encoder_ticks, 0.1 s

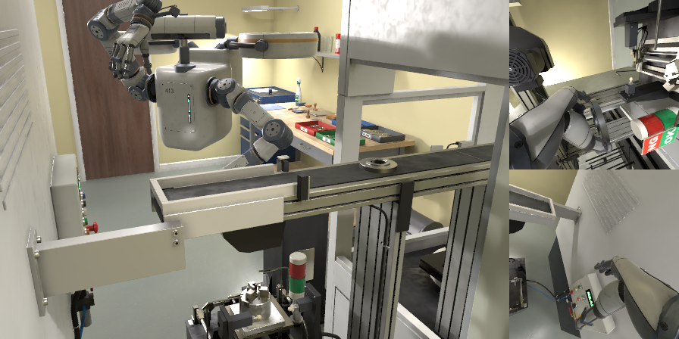R joints 148 9 -96 83 -69 90 -107, 381 50 855, 0 0 -100, 100 0 0, 96, tips 15 -12 123, 21 106 124, 4 106 125, -13 107 122, -28 104 102. L joints 50 61 -106 111 10 -110 80, 283 419 378, -37 77 -52, -90 -44 -1, 58, tips 18 3 125, 16 -95 125, 6 -45 63, -10 -42 56, -22 -42 51. Torso joints 907. Camera 1443 880 998, -87 -38 -32, -40 92 0
3733,2151,957,2988,1261,3075,826,96,15,-12,123,21,106,124,4,106,125,-13,107,122,-28,104,102,2616,2740,837,3311,2158,794,2953,58,18,3,125,16,-95,125,6,-45,63,-10,-42,56,-22,-42,51,907

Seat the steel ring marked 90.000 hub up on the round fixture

3733,2153,957,2990,1262,3075,826,96,15,-12,123,21,106,124,4,106,125,-13,107,122,-28,104,102,2564,2633,856,3150,2168,847,2980,42,17,-45,120,19,-44,117,6,-45,63,-11,-43,56,-21,-42,51,907
